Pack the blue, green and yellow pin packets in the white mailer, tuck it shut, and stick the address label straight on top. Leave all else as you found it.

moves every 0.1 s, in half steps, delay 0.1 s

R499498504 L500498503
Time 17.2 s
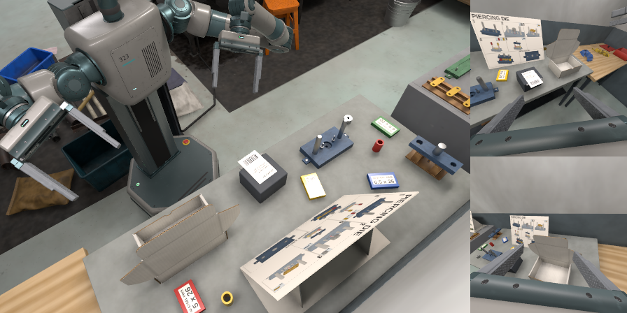C556 R423631334576551458439530426128e295631352 L494668433489561421406468489128e540688531

B500498495
B501491482
R497498500 L497498500 B502483464
B502475449
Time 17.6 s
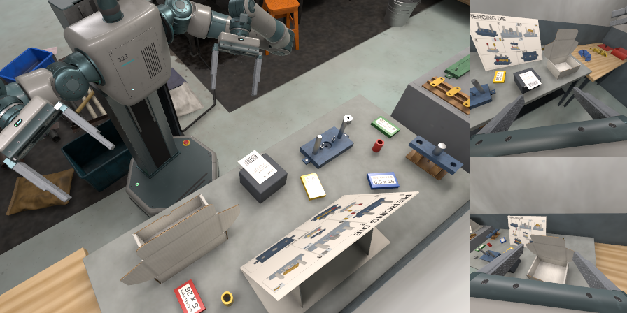C556 R417631332574551455437529428128e291631353 L492668428486560421406468492128e540688527

B501470438
B501467434
B502469435
B502473442
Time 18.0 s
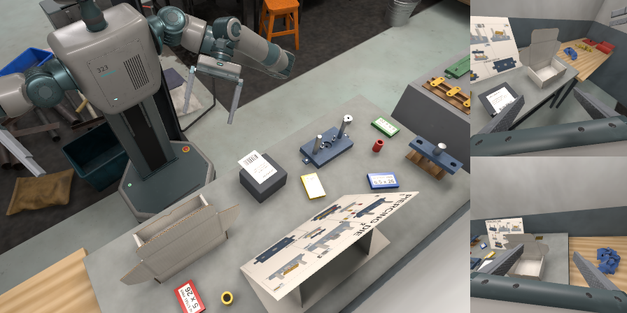C556 R379631318565551443425530441128e262631362 L470668399472561426406468509128e536688491

B501479454
B501486471
hold
hold
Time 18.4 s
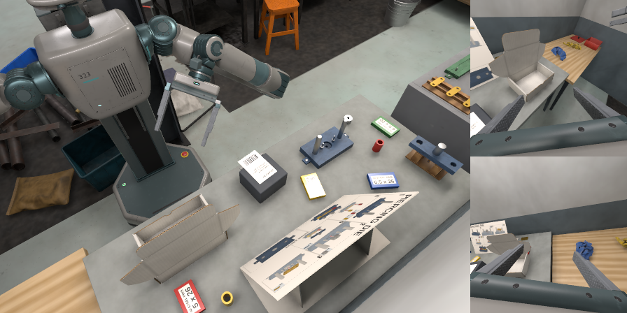C556 R353631314558550436419530450128e240630373 L453668384464561429407469520128e529688463

hold
hold
hold
hold
